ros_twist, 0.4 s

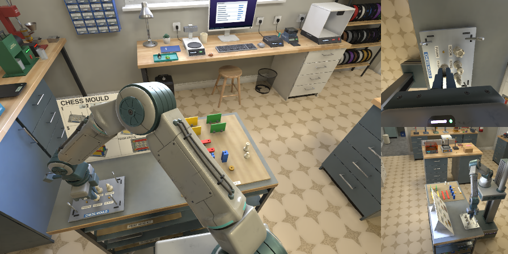R 374 453 66, 0 0 -100, 100 7 0, 7. Base. Camera 4 138 747, 70 -10 -71, -15 -99 0

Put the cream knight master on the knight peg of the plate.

twist: {linear: {x: -0.001, y: 0.001, z: -0.005}, angular: {x: 0.00, y: 0.00, z: 0.00}}
gripper: {position: 0.000}
cmd_vel: {linear: {x: 0.000, y: 0.000}, angular: {z: 0.000}}
